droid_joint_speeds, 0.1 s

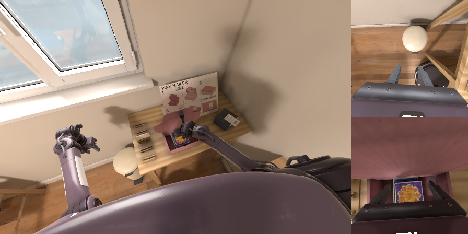R joints 3 26 -32 95 -19 -58 50, 495 -142 69, 45 6 -89, 12 -99 0, 102. L joints 13 6 23 75 -9 -90 -14, 495 393 74, -1 0 -100, 0 -100 0, 45. Torso joints 852. Base. Head -14 55. Camera 127 -17 792, 56 -14 -82, -24 -97 0

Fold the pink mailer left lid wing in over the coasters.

[-0.23, 0.18, 0.22, 0.88, -0.15, -0.39, 0.17, 0.10, 0.01, 0.01, 0.00, -0.02, 0.00, 0.01, 0.00, 0.59, 0.000, 0.000, 0.000, 0.00, 0.00, 0.00]
